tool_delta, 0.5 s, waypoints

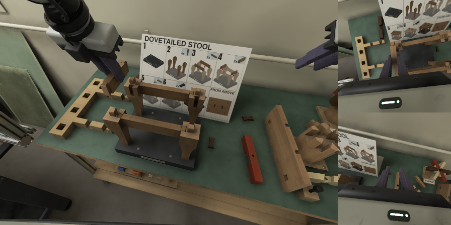R 376 242 355, 9 82 57, 99 0 -16, 35. L -152 281 354, 9 94 34, 96 1 -29, 17. Base. Head 2 52. Camera 553, 0 79 62, 100 0 0

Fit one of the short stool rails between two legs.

R500499500 L481517514501499494483 B500500500
